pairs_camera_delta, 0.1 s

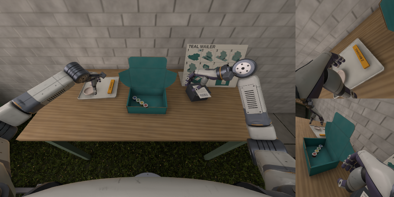R 231 -64 569, -33 61 72, -63 -71 32, 31, tips 15 24 124, 21 69 125, 4 70 125, -12 70 122, -27 72 110. L -327 -79 684, -11 60 79, 9 80 -60, 94, tips 15 8 124, 22 -101 125, 4 -101 125, -13 -101 122, -27 -100 105. Base. Head 0 50. Camera 1365, 0 -64 -76

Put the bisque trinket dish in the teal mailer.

R: position x=+0 y=+0 z=+0 grip=+1 thumb thumb_x=+0 thumb_y=+0 thumb_z=+0 index index_x=+0 index_y=-1 index_z=+0 middle middle_x=+0 middle_y=+0 middle_z=+0 ring ring_x=+0 ring_y=+0 ring_z=+0 little little_x=+0 little_y=+0 little_z=+0 | L: position x=-61 y=-19 z=+21 rotation rx=-0.8 ry=-4.6 rz=-11.2 grip=-1 thumb thumb_x=+0 thumb_y=+0 thumb_z=+0 index index_x=+0 index_y=+0 index_z=+0 middle middle_x=+0 middle_y=+0 middle_z=+0 ring ring_x=+0 ring_y=+0 ring_z=+0 little little_x=+0 little_y=-1 little_z=+0 | base forward=+0 left=+0 turn_left=+0.0
